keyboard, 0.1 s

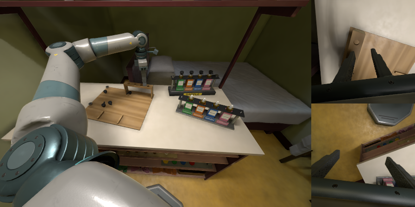R 449 296 77, 0 100 0, -83 0 56, 128. L -79 394 616, 1 100 0, 20 -1 -98, 44. Base. Head 34 44. Camera 554, 0 70 72, 100 0 0

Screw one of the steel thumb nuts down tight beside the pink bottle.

L> a26 w11 q2
